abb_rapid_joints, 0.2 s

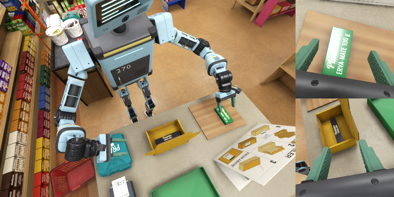R joints 59 44 -23 95 -85 83 -41, 525 -229 278, 22 76 -61, 96 -28 -1, 50. L joints 38 57 -24 95 -128 57 14, 564 441 114, 65 -7 -76, -10 -99 1, 88. Torso joints 494. Base. Camera 719 -142 951, -48 17 -86, 45 89 -8
T_ROB_R: MoveAbsJ [58.5,43.7,-22.7,95.4,-84.6,83.1,-41.3], vmax, fine, tool0;
T_ROB_R: g_MoveTo 50.1;
T_ROB_L: MoveAbsJ [38.0,56.9,-24.4,95.1,-127.9,56.6,13.7], vmax, fine, tool0;
T_ROB_L: g_MoveTo 88.3;
Set_torso [493.7];
Set_base [0.0,0.0,0.0];

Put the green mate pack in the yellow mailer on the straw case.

T_ROB_L: MoveAbsJ [34.1,54.7,-24.6,91.2,-130.5,48.5,12.0], vmax, fine, tool0;
